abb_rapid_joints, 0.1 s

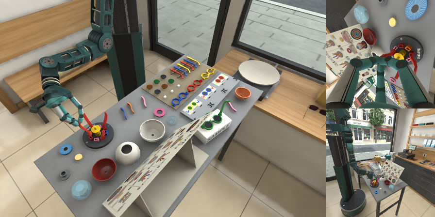R joints 40 12 87 66 -61 141, 534 -141 151, 47 47 -74, -88 16 -45, 0, tips 0 -10 152, 3 2 149, -8 5 152. Torso joints 826. Base. Camera 1014 160 759, -65 5 -75, 7 100 1
MoveAbsJ [40.2,12.3,86.8,65.6,-60.9,141.3], vmax, fine, tool0;
g_MoveTo 0.0;
Set_thumb [0.0,-10.0,151.7];
Set_index [2.7,1.6,148.8];
Set_middle [-8.2,4.7,151.5];
Set_torso [825.8];
Set_base [0.0,0.0,0.0];

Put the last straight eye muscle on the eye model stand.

MoveAbsJ [39.9,13.0,85.3,59.8,-57.4,153.6], vmax, fine, tool0;
Set_thumb [0.0,-2.4,147.8];
Set_index [-0.7,-1.0,146.3];
Set_middle [1.6,-2.2,145.7];
